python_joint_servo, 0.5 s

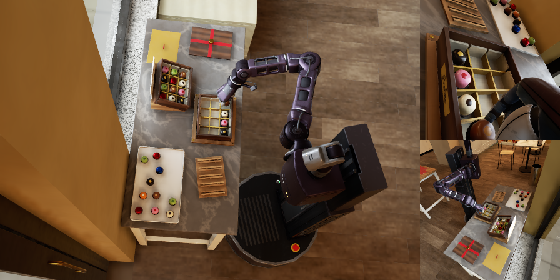R joints 88 122 -103 115 107 -53 -47, 238 -448 882, -9 -5 -99, 86 50 -10, 14, tips 13 21 104, 13 58 105, 5 37 57, -9 34 52, -18 34 47. Torso joints 626. Base. Camera 610 319 2683, -14 -32 -94, -98 20 8
arm.servo_j([1.541, 2.130, -1.803, 2.004, 1.874, -0.923, -0.821])
arm.gripper.move(0.014)
arm.move_thumb(0.013, 0.021, 0.104)
arm.move_index(0.013, 0.058, 0.105)
arm.move_middle(0.005, 0.037, 0.057)
arm.move_ring(-0.009, 0.034, 0.052)
arm.move_little(-0.018, 0.034, 0.047)
torso.move(0.626)
base.move(0.000, 0.000, 0.000)

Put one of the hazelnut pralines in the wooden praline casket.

arm.servo_j([1.542, 2.120, -1.822, 1.997, 1.870, -0.906, -0.824])
arm.gripper.move(0.000)
arm.move_thumb(0.013, 0.024, 0.103)
arm.move_index(0.013, 0.054, 0.104)
arm.move_little(-0.017, 0.034, 0.047)
